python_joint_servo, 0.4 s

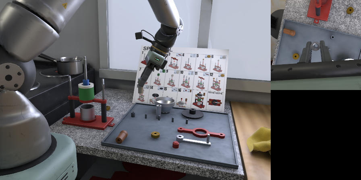R joints 32 39 12 93 14 67 42, 520 -133 179, -14 43 -89, 95 31 1, 19. Torso joints 563. Camera -289 -352 414, 91 27 -30, 29 -96 1
arm.servo_j([0.566, 0.677, 0.203, 1.629, 0.249, 1.165, 0.732])
arm.gripper.move(0.019)
torso.move(0.563)

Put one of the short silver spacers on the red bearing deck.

arm.servo_j([0.459, 0.535, 0.259, 1.738, 0.259, 1.194, 0.776])
arm.gripper.move(0.009)
